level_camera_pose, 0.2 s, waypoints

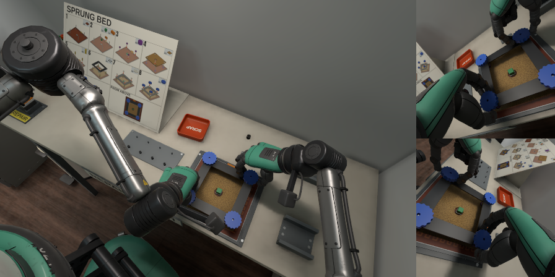R 139 546 247, 0 100 0, -80 0 60, 38, tips 15 19 125, 24 71 126, 6 71 126, -10 41 66, -22 39 59. L -30 545 191, 0 100 0, -28 0 -96, 38, tips 15 -18 124, 24 -71 126, 6 -71 125, -10 -41 66, -21 -40 59. Base. Camera 603, 3 83 56, 100 -4 0
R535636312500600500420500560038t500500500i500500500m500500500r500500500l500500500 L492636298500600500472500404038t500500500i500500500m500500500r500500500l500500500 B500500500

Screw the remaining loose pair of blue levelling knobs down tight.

R535636312500600500447500585022t501511499i499497499m500496498r500500499l501500499 L492636298500600500440500420036t500497499i500502500m501501500r500500499l500501499
